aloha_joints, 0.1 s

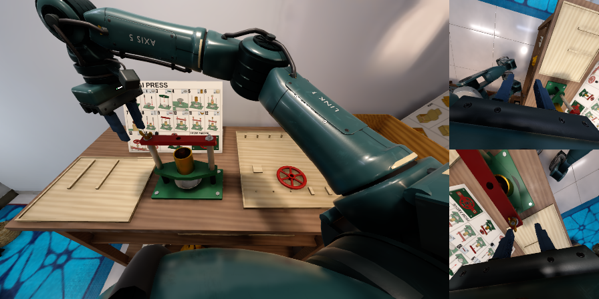R joints 106 -1 -84 63 -78 103 -163, 484 52 252, 0 -1 -100, -76 65 -1, 44. L joints 119 65 -81 119 -61 113 -53, 326 271 301, 0 0 -100, 91 -41 0, 42. Torso joints 291. Base. Head -24 42. Camera 106 -34 466, 68 -30 -67, -41 -91 0
[2.073, 1.130, -1.417, 2.075, -1.057, 1.975, -0.923, 0.38, 1.850, -0.013, -1.470, 1.104, -1.369, 1.791, -2.847, 0.40, 0.291, 0.000, 0.000, 0.000, -0.417, 0.732]

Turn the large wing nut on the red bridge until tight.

[2.073, 1.130, -1.417, 2.075, -1.057, 1.975, -0.923, 0.38, 1.831, 0.054, -1.476, 1.161, -1.379, 1.783, -2.860, 0.40, 0.291, 0.000, 0.000, 0.000, -0.417, 0.732]
